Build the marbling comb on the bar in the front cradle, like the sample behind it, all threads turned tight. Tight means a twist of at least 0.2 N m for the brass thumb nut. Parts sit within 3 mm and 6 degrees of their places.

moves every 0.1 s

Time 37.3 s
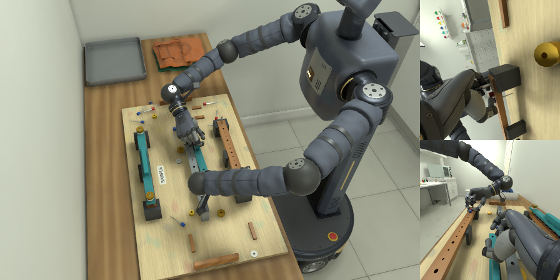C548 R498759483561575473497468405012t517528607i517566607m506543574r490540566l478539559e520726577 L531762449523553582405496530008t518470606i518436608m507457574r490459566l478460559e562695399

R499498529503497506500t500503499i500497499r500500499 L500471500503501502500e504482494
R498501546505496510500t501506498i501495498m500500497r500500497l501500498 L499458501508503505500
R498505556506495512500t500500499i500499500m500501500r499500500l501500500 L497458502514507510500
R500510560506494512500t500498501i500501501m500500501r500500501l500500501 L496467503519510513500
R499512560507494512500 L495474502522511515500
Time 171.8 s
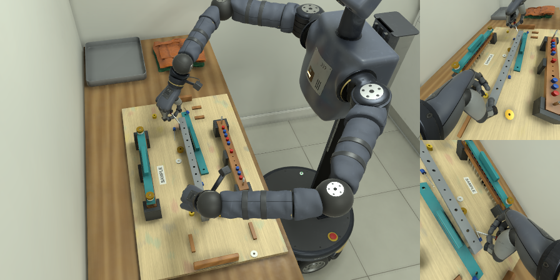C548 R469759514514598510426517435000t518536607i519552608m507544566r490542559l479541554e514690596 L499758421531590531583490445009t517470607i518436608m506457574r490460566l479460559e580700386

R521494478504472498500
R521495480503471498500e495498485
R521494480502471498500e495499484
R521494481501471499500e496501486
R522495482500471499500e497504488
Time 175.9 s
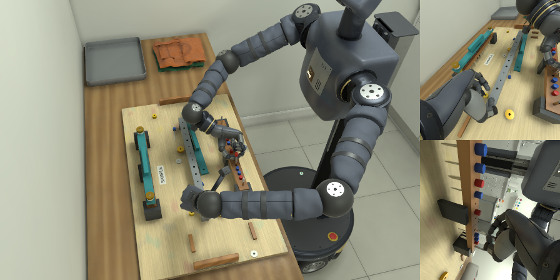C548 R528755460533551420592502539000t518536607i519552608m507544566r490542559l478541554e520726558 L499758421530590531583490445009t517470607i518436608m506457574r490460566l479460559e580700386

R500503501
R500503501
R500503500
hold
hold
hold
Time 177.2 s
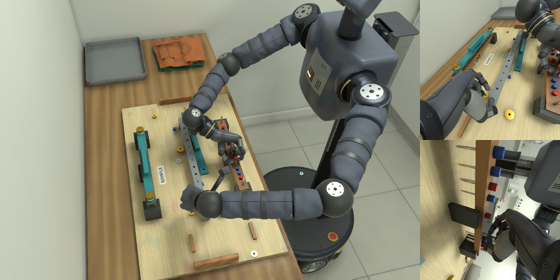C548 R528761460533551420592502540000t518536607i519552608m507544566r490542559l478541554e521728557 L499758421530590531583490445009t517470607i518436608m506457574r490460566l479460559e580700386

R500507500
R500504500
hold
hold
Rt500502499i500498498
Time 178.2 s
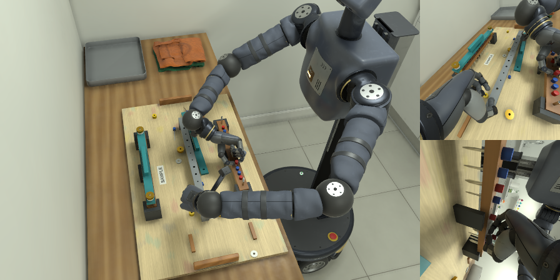C548 R528763460533551420592502540000t518534607i519555608m507544566r490542559l478541554e522729557 L499758421530590531583490445009t517470607i518436608m506457574r490460566l479460559e580700386

Rt500495500i499509500m500499503r500500502l500500502
Rt499498500m500498504r500500502l500500503
Rt499501500m500500505r500500502l500500502
Rm500501505r500500502l500500502
Rr500500502
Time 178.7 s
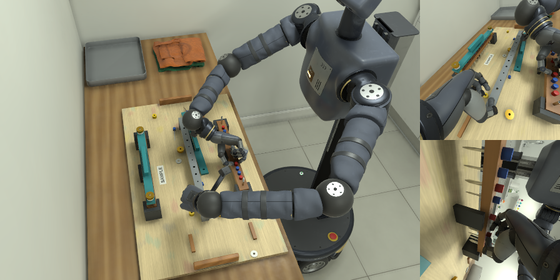C548 R528763460533551420592502539008t518530607i518563608m507543572r490541562l478540557e522729557 L499758421530590531583490445009t517470607i518436608m506457574r490460566l479460559e580700386

Rr500500502
Rl501500501
Rr500499501
Rr500499501l500499501
R500499500t500499500i500501500r500499501l500499501
R500495500
R500488501r500500501e496493503
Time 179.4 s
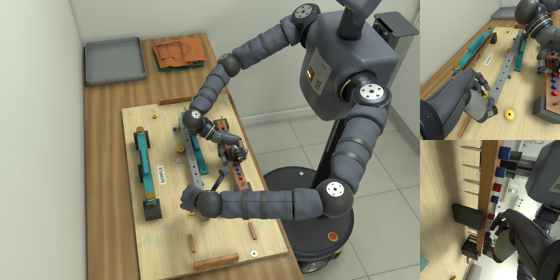C548 R528761460533551420592502540009t517530607i518564608m507544574r490540565l478539559e522729557 L499758421531590531583490445009t517470607i518436608m506457574r490460566l479460559e580700386

R497475504502502499500e492488508
R493466508504506497500e491486514
R486472516509513494500
R479484524513519491500
R475494528515521490500
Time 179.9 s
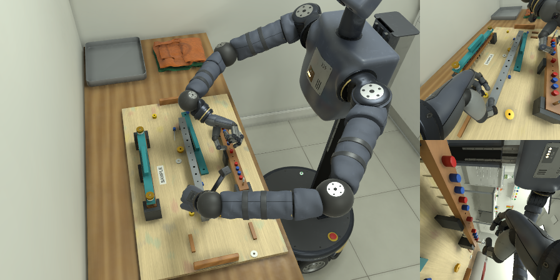C548 R522750467523559422597491522009t517530607i518565608m507544574r490540566l478539559e518723567 L499758421530590531583491445009t517470607i518436608m506457574r490460566l479460559e580700386

R474499528515521490500
R474501526515521490500e499492530
R475503526515522490500e499491529
R474504526515522490500e500491526
R474505527515522490500e501491524
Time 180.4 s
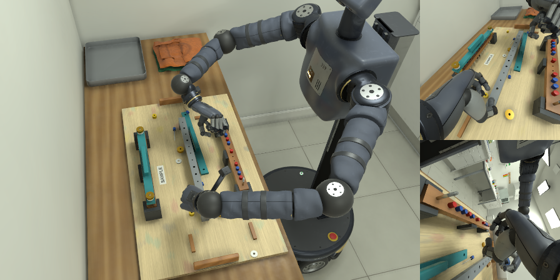C548 R507751481507576436593473477009t517530607i518565608m507544574r490540566l478539559e517719583 L499758421531590531583490445009t517470607i518436608m506457574r490460566l479460559e580700386

R474505526515521490500e501489522
R474506526515521490500e501488520
R474506526515522490500
R473506525515522491500
R473505525515521491500
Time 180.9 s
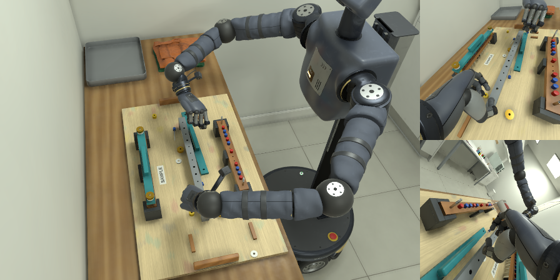C548 R491755498501592461567470432009t517530607i518565608m507544574r490540566l478539559e518713593 L499758421530590531583491445009t517470607i518436608m506457574r490460566l479460559e580700386

R473506526515521490500
R473507526515522490500
R472508526516522490500e497485504
R472510525516521490500e496484500
R472513525515521491500
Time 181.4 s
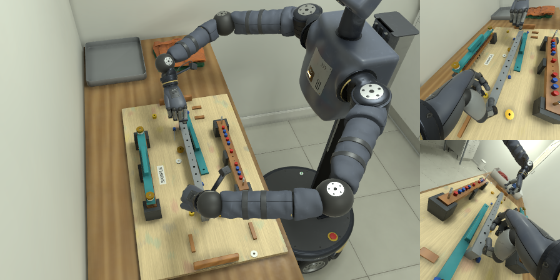C548 R476760512509599487529485405009t517530607i518565608m507544574r490540566l478539559e517706595 L499758421530590531583490445009t517470607i518436608m506457574r490460566l479460559e580700386

R474518524515521491500
R476521523514519492500
R484524515509512495500
R493523507504505498500
R499517501
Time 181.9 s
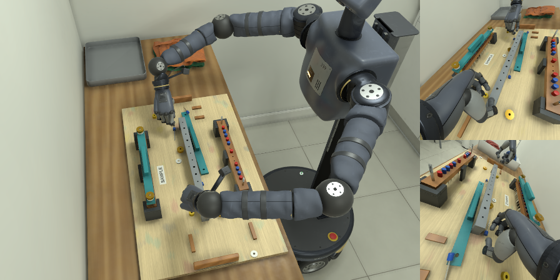C548 R468771521518598501505500400009t517530607i518565608m507544574r490540566l478539559e515707591 L499758421530590531583490445009t517470607i518436608m506457574r490460566l479460559e580700386

R500509500
R500504500
hold
hold
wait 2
R501505495500499500500
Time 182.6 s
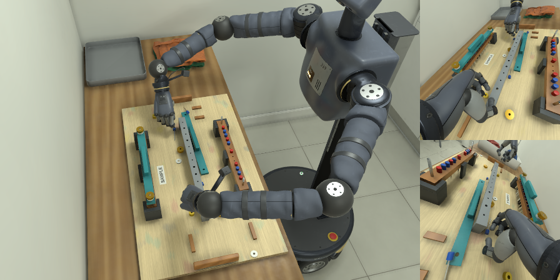C548 R467773521517598501505500400009t517530607i518565608m507544574r490540566l478539559e516709590 L499758421530590531583490445009t517470607i518436608m506457574r490460566l479460559e580700386

R501509491500498500500
R501511490500498500500
R501510493500498500500
R501509496
R500506499
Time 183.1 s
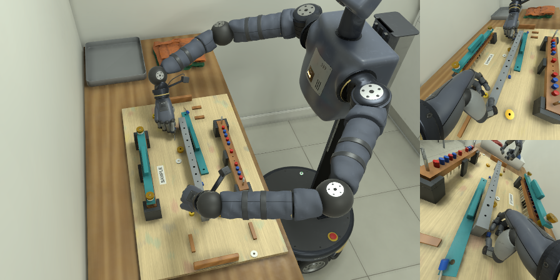C548 R468778517518598501509500400009t517530607i518565608m507544574r490540566l478539559e515712585 L499758421531590531583490445009t517470607i518436608m506457574r490460566l479460559e580700386

R500503500
hold
hold
Rt500504500i500496500
Rt500505500i500495500
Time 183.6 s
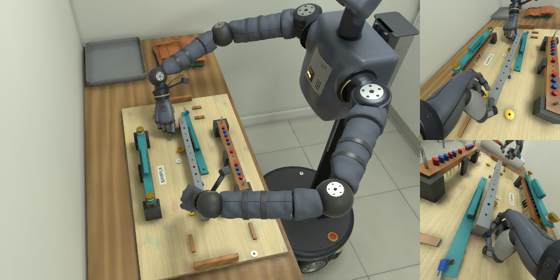C548 R468779517517598501509500400008t517530607i518564608m507544574r490540566l478539559e515712585 L499758421530590531583490445009t517470607i518436608m506457574r490460566l479460559e580700386

Ri500495500
Ri501495500
Rt500497500i501495500
Ri501495500
R500501501t500502498i500498499m499500499r500500499
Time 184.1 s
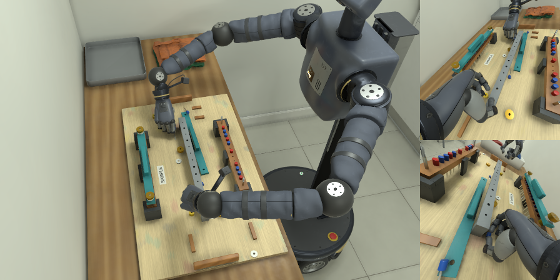C548 R468779517517598501509500400003t517532607i519557608m507544574r490540566l478539559e515712585 L499758421530590531583490445009t517470607i518436608m506457574r490460566l479460559e580700386

Rt501508496i501495496m500500497r500500497l501500498
R500500501t501511494i501493494
R500496500t501509496m500500497r500500497l501500497
R500491500t501510495i502489494m500500497r500500497
R500487500m500500497r500500497l501500498e499490505
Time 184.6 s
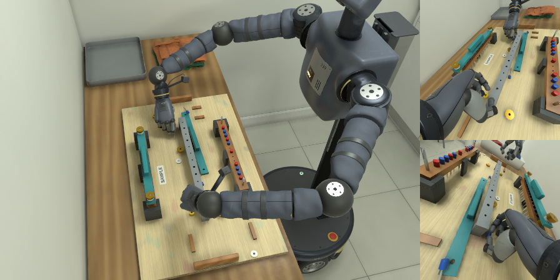C548 R468778517517598501509500400002t518534606i519557607m507544571r490540563l479539557e515711586 L499758421531590531583490445009t517470607i518436608m506457574r490460566l479460559e580700386

R500487500m500500497r500500497l500500498
R500491500m500500497r500500497l500500498
hold
Rm500500497r500501497l500501498
hold
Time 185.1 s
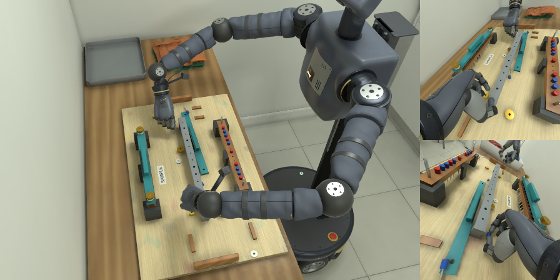C548 R468774517517598501509500400002t518534606i519557608m507544565r491541558l479540553e515709587 L499758421531590531583490445009t517470607i518436608m506457574r490460566l479460559e580700386

hold
R500494500m500501498r499501499l500501499
R500487500
R501471500
R506458502500499500500r500501499l500501499
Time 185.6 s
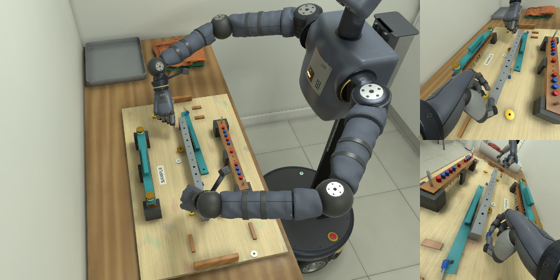C548 R468765517517598501509500400002t518534606i519557608m507545563r490542557l478541552e514706588 L499758421531590531583490445009t517470607i518436608m506457574r490460566l479460559e580700386

R523463511500495500500e506480530
R542479521500491500500e513488541
R554496526500489500500e519495545
R557507527500489500500e522500542
R557514527500489499500e523502538
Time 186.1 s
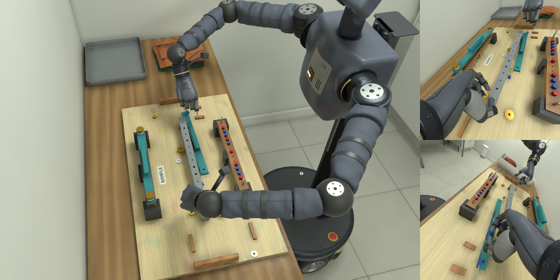C548 R489759528516599504523500403002t518534606i519557608m507545563r490542556l478542551e522700609 L499758421531590531583490445009t517470607i518436608m506457574r490460566l479460559e580700386

R555517526500488499500
R548524523500489499500
R539530519500492499500
R523531511500496499500
R508527504
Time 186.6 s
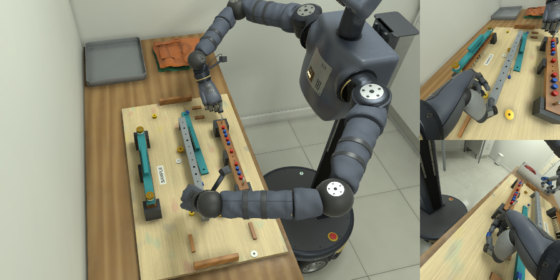C548 R511773539515599507538500408002t518534606i519557608m507545563r490542556l478542551e531704621 L499758421530590531583490445009t517470607i518436608m506457574r490460566l479460559e580700386

R500519500
R500511499
R500507500
R500506500
R500505500
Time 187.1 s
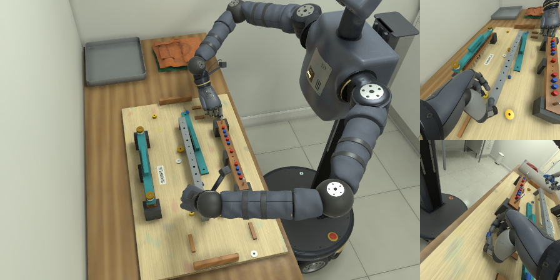C548 R511778539516599507538500408002t518534606i519557608m507545563r490542556l478542551e531707620 L499758421530590531583490445009t517470607i518436608m506457574r490460566l479460559e580700386

R500503500
R500502500
hold
hold
Rt500508496i501492496
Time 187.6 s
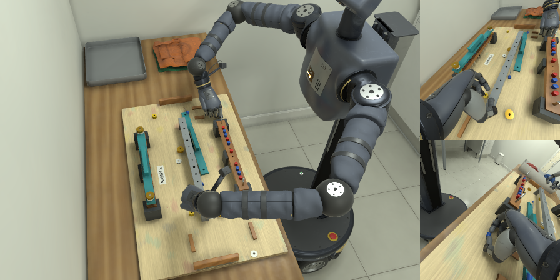C548 R511779539516599507538500408002t518534606i519557608m507545563r490542556l478542551e531708620 L499758421530590531583490445009t517470607i518436608m506457574r490460566l479460559e580700386

Rt500503499i500497499
Rt500499500i500501500
Rt500497500i500502500
Rt500496501i500504500
Rt500495501i499505500
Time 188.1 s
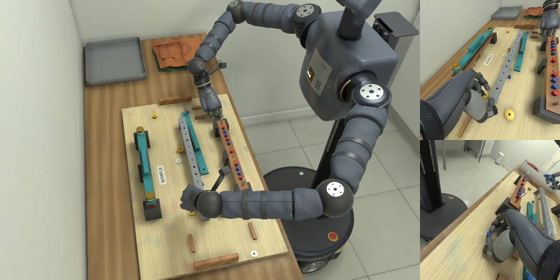C548 R511779539516599507538500408007t517530607i518559608m507545563r490542556l478542551e531708620 L499758421531590531583490445009t517470607i518436608m506457574r490460566l479460559e580700386

Rt500498500i499506500m500499505r500500503l501498502
Rm500499506r500499503l500499503
R500499500m500500506r500498507l500499504
R500498500m500500506r500500504l500499503
R500495500m500500505r500499503l501497504
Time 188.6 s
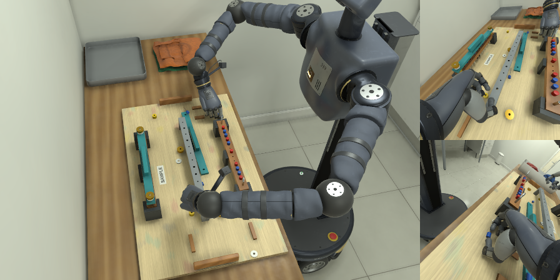C548 R511779539516599507538500408010t517529607i518564608m507544570r490541562l478541555e531708620 L499758421530590531583490445009t517470607i518436608m506457574r490460566l479460559e580700386

R501492500r500500502l501498503e499493501
R501490500r500500502l501500504
R500494500m500500501r500500502l500500502
Rr500500502
Rl500500501
hold
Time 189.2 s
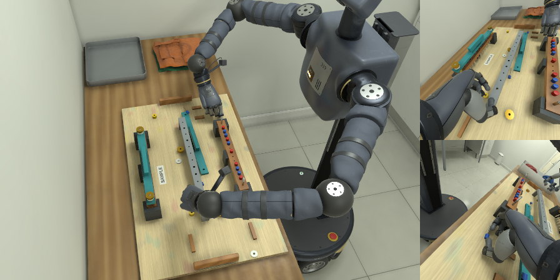C548 R511776539516599507538500408010t517529607i518565608m507544574r490541565l478539560e531705620 L499758421531590531583490445009t517470607i518436608m506457574r490460566l479460559e580700386

L500500501500500501500
R500499500500505499500 L501499506499501505500
R500499501499511497500 L502499513497502510500
R499499502498518496500 L503500523495503517500
R499500503497523495500 L504500532494504524500e521499490
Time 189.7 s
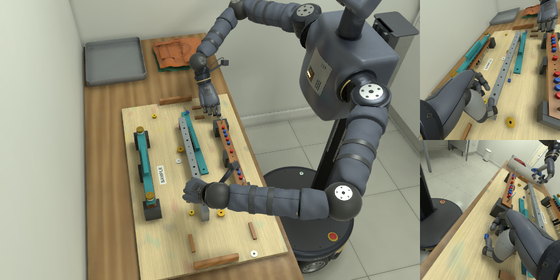C548 R511775539521598501520497402010t517529607i518565608m507544574r490541565l479539560e533705623 L499759428514596525582503443009t517470607i518436608m506457574r490460566l479460559e585700384

R499500503497526494500 L504499535494504527500e523497490
R499500503498526494500 L504499535494504527500
R499500503498525494500 L504500535494504526500
R499500503497524495500 L504501533494504525500
R499500503497524495500 L503501528495504522500
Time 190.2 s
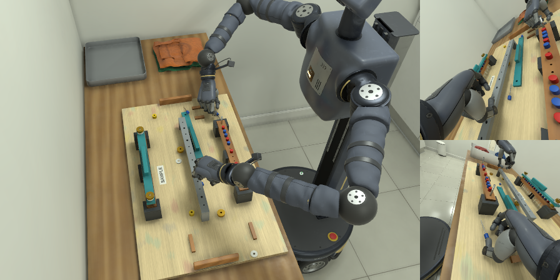C548 R511775540528595485472493404010t517529607i518565608m507544574r490541565l479539560e542704631 L499759446469594514568532434009t517470607i518436608m506457574r490460566l479460559e593700381

R500500503497525494500 L502500521497504517500
R499500503498526494500 L501500512498502510500
R499500503498526494500e510489509
R500500502498525494500
R500500502497524494500
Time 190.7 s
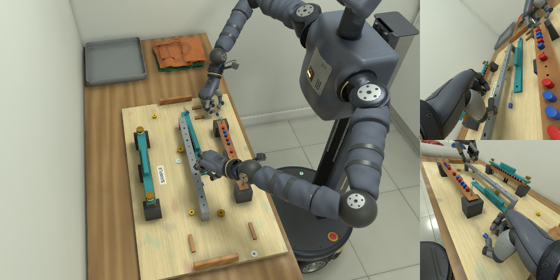C548 R510775540527591468431495427010t517529607i518565608m507544574r490541565l479539560e548699636 L499758450458590512562538432009t517470607i518436608m506457574r490460566l479460559e595704381

R501500502497524494500e512501507 L500500500
R501500502498523495500e515508507
R500499502498522495500
R499500503498518496500
R499500501499513497500
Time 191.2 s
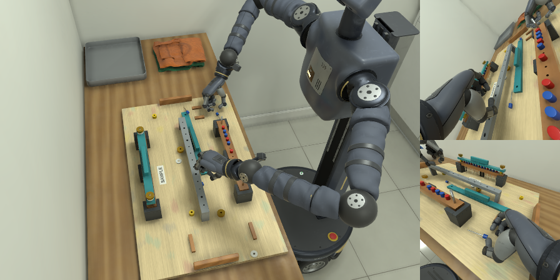C548 R510775541521587455410499456010t517529607i518565608m507544574r490541565l479539560e555702640 L499758450458590512562538432009t517470607i518436608m506457574r490460566l479460559e595704381

R499500500
R499500500500502500500
hold
hold
hold
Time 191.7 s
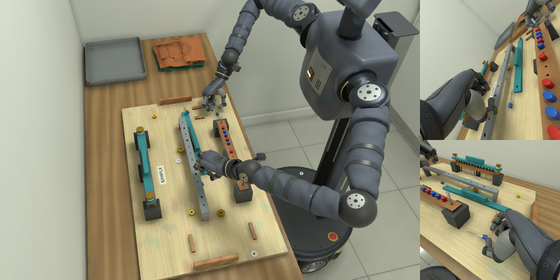C548 R510775541519587454408500461010t517529607i518565608m507544574r490541565l479539560e555703640 L499758450458590512562538432009t517470607i518436608m506457574r490460566l479460559e595704381

R502507496
R504513492
R503514493
R501511498
R501506499
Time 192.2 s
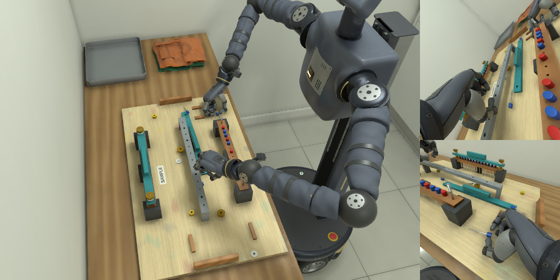C548 R511780539519587454408500461010t517529606i518565608m507544574r490541565l479539560e554707638 L499758450458590512562538432009t517470607i518436608m506457574r490460566l479460559e595704381

hold
R500501500
hold
Rt500504500i500496500
Rt500505500i500495500
Ri501495500
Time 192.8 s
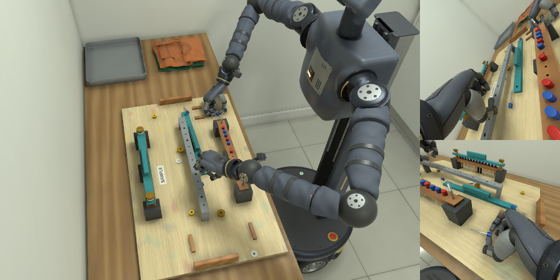C548 R511780539519587454408500461005t518532606i518561608m507544574r490541565l479539560e554707638 L499758450458590512562538432009t517470607i518436608m506457574r490460566l479460559e595704381

Ri501495500
Ri501495500
Rt500502500i501495500
Rt500499499i500499499
Rt500504497i500496497m500500498r500500499l500500498
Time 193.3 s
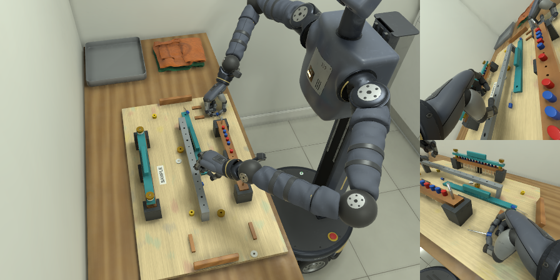C548 R511780539519587454408500461002t518533606i519557608m507544574r490541565l479539560e554707638 L499758450458590512562538432009t517470607i518436608m506457574r490460566l479460559e595704381

Rt500508496i501492495m500500497r500500497l501500497
Rt500507497i501494497m500500497
Rt500504499i500496499m500500497r500500497l501501497
R500496500m500500497r500500497
R500491500m500500497l501500498
